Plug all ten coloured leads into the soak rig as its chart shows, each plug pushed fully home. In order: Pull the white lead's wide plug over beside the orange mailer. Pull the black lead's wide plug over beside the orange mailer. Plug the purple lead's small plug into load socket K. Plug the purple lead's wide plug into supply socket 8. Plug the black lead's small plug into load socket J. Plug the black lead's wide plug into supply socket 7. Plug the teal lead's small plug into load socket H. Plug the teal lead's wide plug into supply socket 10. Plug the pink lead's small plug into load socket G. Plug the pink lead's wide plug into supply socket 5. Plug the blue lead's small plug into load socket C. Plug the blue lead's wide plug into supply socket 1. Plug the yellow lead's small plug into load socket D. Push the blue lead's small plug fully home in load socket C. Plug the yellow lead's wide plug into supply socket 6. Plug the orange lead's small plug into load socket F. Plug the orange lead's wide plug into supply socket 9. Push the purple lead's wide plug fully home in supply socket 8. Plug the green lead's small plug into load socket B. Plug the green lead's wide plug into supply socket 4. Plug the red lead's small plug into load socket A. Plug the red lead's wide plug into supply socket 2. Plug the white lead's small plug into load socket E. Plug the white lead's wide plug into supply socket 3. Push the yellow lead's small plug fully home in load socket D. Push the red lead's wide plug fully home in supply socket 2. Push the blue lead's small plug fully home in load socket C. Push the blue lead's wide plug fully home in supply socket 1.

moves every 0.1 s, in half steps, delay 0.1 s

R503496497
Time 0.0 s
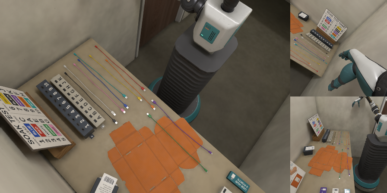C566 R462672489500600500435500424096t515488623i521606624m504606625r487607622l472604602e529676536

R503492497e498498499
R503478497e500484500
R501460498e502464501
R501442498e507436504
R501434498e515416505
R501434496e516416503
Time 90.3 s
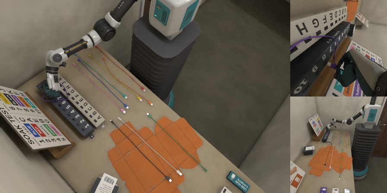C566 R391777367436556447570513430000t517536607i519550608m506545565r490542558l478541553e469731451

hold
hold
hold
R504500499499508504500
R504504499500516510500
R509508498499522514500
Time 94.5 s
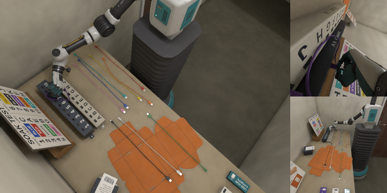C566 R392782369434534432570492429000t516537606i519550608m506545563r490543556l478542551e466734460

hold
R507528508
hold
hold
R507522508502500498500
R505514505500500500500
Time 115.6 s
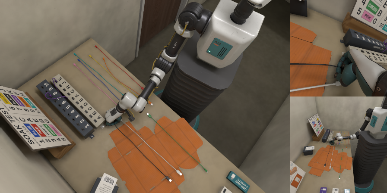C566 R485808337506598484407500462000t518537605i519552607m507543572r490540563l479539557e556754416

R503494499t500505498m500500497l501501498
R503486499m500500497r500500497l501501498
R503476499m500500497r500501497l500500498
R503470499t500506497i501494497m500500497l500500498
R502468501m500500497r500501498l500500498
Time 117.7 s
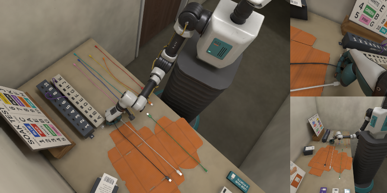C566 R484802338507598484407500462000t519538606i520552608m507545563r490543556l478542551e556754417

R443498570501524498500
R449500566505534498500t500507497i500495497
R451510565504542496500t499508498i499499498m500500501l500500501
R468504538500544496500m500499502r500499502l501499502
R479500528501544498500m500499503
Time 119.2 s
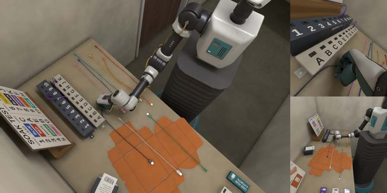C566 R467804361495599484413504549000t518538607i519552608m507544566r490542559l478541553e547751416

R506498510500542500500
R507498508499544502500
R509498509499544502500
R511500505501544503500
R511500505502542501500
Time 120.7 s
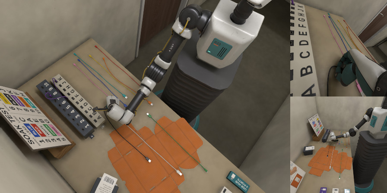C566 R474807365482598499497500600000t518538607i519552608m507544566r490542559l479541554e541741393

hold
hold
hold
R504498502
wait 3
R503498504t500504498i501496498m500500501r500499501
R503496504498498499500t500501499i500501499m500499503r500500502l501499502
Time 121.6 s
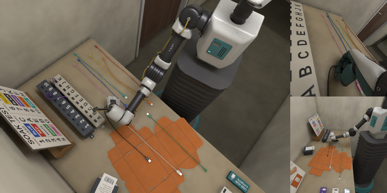C566 R475807366482598500498500600000t518538607i519552608m507544566r490542559l479541554e541741393

R503490504t499497500i499507500m500500505r500501503l501498503
R502480501t500496500i499508499r500501504l500499502
R502468501t500495500i499508500m499501504r500500502l500500502
R502462501500498500500t500497500i499504500r500500502l500500502
R502466501499486506500t500499500i500501500m500500502r500499501l500500502
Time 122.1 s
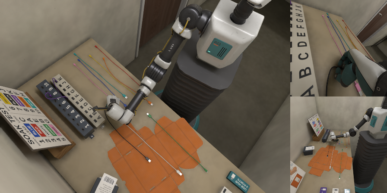C566 R475805366483599499497501600002t518534606i518559608m507544572r490542564l479539557e542742394

R502474501497472510500l500500502
R503486504497460510500m500500501r500499501
R500494504496458507500m500500501l500500501
R496500503495456502500r500499501
R495504502494458499500
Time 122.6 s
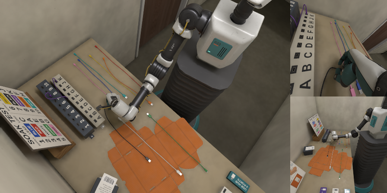C566 R474800366479598493475502597004t518533606i518561608m506544574r490541565l479539559e547748402

R495504502496456498500
R499504502496456498500
R501500503497456501500
R502496501497458501500
R502492501500458504500
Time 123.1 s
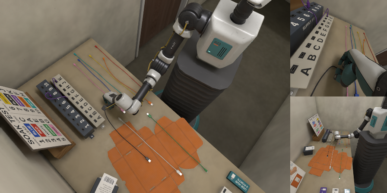C566 R474802366485597483443505582004t518533606i518561608m506544574r490540566l479539560e550752413

R502490501500458504500
R505492503502456505500
R506490501501456503500
R504494500502456501500
R502496501502458501500
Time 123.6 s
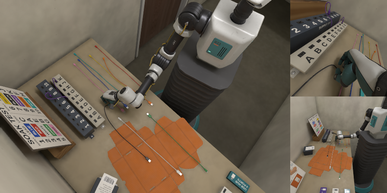C566 R474800366489597479418503558004t518533606i518561608m506544574r490540566l479539560e553754423

R499502502501458498500
R496504503502458496500
R495504502501456494500
R496504500501456494500
R497504501500456496500
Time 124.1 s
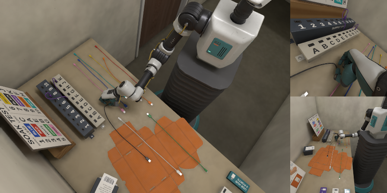C566 R474801366498598478404504527004t518533606i518561608m506544574r490540566l479539560e551754432

R498502499499458497500
R500498500499456497500
R500496500498458499500
R501492498497456501500
R503494499496458503500
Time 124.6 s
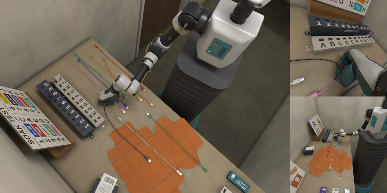C566 R473802367509597479401507492004t518533606i518561608m506544574r490540566l479539560e546751441

R504490497496456504500
R505488498496458504500
R504490500496456503500
R504496502499458502500
R500508504505458498500
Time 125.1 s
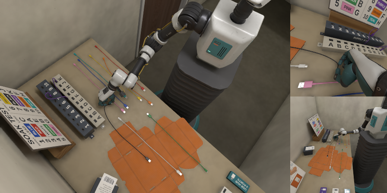C566 R474801366513597480409504458004t518533606i518561608m506544574r490540566l479539560e541748450

R497516505511460496500
R496522507515460492500
R498522508516460490500
R499518506513460488500
R500514504510460489500
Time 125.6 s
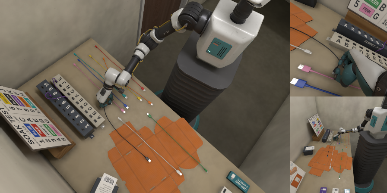C566 R474805369522597494428512432004t518533606i518561608m506544574r490540566l479539560e533744449

R503510504504458491500
R505506503503458490500
R508504502498458490500
R508502497496458489500i500501502
R509496496492458489500
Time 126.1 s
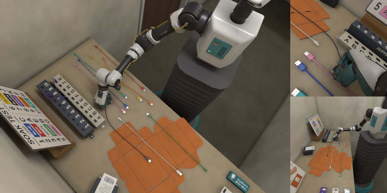C566 R474806370528596506455518413003t518533606i518560606m506544574r490540566l479539560e526741444

R509490491489458490500i499501502
R507484490486460493500
R504478487482462496500i499501501
R503472486477464497500
R503470486477466497500i500500499
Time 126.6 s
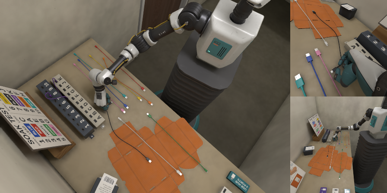C566 R475804368532594506487511401004t518534606i518561609m506544574r490540566l479539560e520738439

R502478492483478498500
hold
hold
R503496499500500500500
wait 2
R489476499
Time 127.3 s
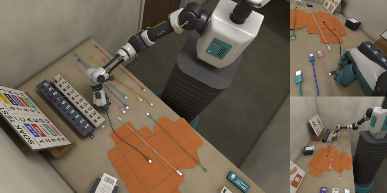C566 R475801366533594501503500400004t518533606i518561608m506544574r490540566l479539560e517735436

R476456499
R467440499
R473448500
R482464500
hold
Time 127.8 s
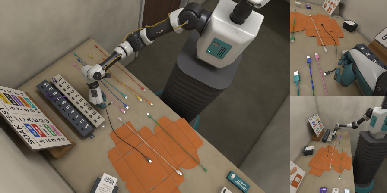C566 R470793366533594501503500400004t518533606i518561608m506544574r490540566l479539560e514732436

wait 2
R504496500
hold
R505496498 B500499500
R506496496 B499497500
R508498493 B499496500
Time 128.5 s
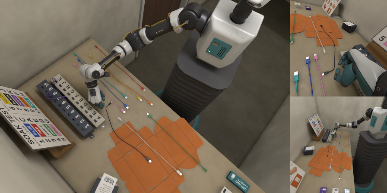C566 R469791366533594501503500400004t518533606i518561608m506544574r490540566l479539560e513731436

R510498494 B499495500
R513496491 B499494500
R514496489 B498493500
R515498487 B498493500
R518498487 B498492499
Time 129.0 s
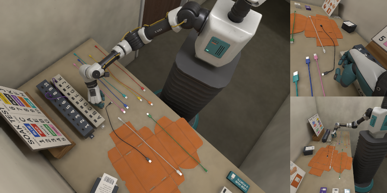C566 R469791365533594501503500400004t518533606i518561608m506544574r490540566l479539560e512732438

R521496486 B498490499
R521496484 B497489500
R520496483 B497488500
R523496480 B497488500
R526496479 B497487499
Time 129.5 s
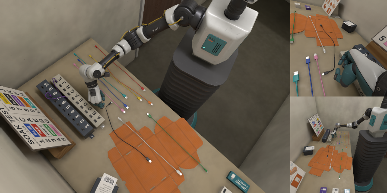C566 R469791366533594501503500400004t518533606i518561608m506544574r490540566l479539560e510734441

R527496478 B497486500
R527496478 B497486500
R528498476500498500500 B497485500
R530498475 B496484499
R530496475 B496484499
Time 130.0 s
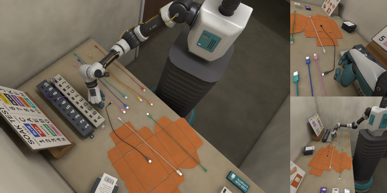C566 R469791366533594501503500400004t518533606i518561608m506544574r490540566l479539560e508737444

R530496475 B496484500
R531496473 B496483500
R533496470 B496482500
R529496472 B496482499
R531498473 B496483499
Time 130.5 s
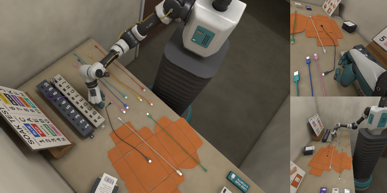C566 R469791365533594501503500400004t518533606i518561608m506544574r490540566l479539560e505740446

R531496473 B496483499
R535496470 B496482500
R535496470 B496482500
R532498471 B495482500
R531498473 B495483499
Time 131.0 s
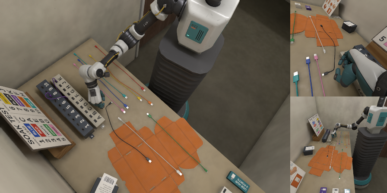C566 R469791365533594501503500400004t518533606i518561608m506544574r490540566l479539560e503744448

R531496473 B496483499
R533496474 B496483499
R531496473 B496483500
R530498475 B496483500
R530498475 B497484500
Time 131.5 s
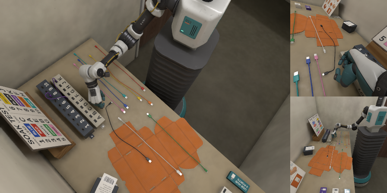C566 R469791365533594501503500400004t518533606i518561608m506544574r490540566l479539560e502746450

R529498477 B497484500
R528496476 B496485500
R527496477 B496486499
R526496479 B497487499
R525496481 B497487500
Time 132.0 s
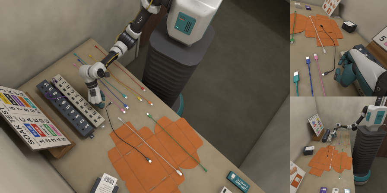C566 R469791365533594501503500400004t518533606i518561608m506544574r490540566l479539560e502748450

R523496480 B497488500
R520496481 B497489500
R521498484 B498490499
R519498485 B498491500
R517498488500498500500 B498492500
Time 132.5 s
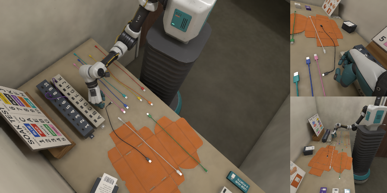C566 R469791365533594501503500400004t518533606i518561608m506544574r490540566l479539560e501749450

R515496487 B498492500
R513496491 B499493499
R511496492 B499495500
R510498494 B499496500
R510498494 B499497500
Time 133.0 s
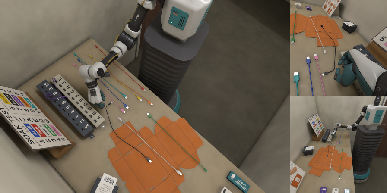C566 R469791365533594501504500400004t518533606i518561608m506544574r490540566l479539560e501749450

B499498500
hold
R503496499
hold
R503496499
